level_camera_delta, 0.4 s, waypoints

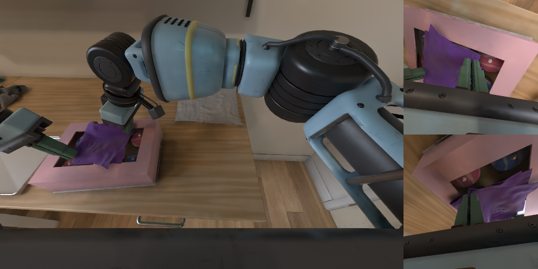R -219 302 260, -35 94 5, -14 0 -99, 2. L -339 300 173, 40 92 1, -91 40 -7, 4. Base. Head 0 52. Camera 401, 0 79 62, 100 0 0

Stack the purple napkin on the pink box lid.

R500500500500500500503 L500500500500500500503 B500500500 E500500
